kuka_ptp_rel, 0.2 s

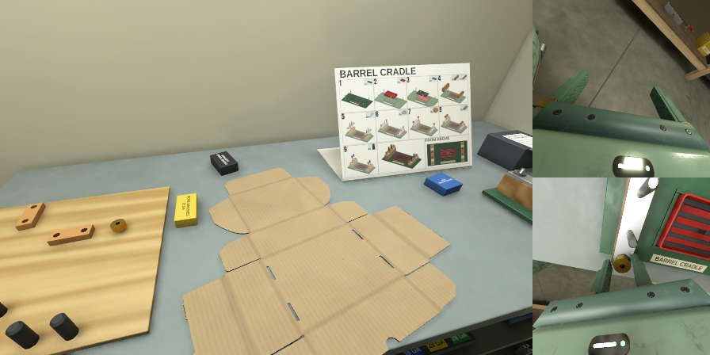R joints 107 83 -72 51 -151 133 -108, 400 -726 935, 0 0 -100, 43 -90 0, 34. L joints 0 25 -47 33 78 -77 44, -113 357 383, -86 -8 -51, -27 91 31, 110. Torso joints 188. Base. Head -14 34. Camera 222 -22 1237, 80 -20 -56, -25 -97 0

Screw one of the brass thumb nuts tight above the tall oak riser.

R: PTP_REL {A1 -1.51, A2 -0.23, A3 2.31, A4 -0.16, A5 -1.16, A6 0.77, A7 21.77}
R: GRIP(21.4)
L: PTP_REL {A1 0.06, A2 -0.07, A3 0.01, A4 -0.22, A5 0.00, A6 0.09, A7 -0.20}
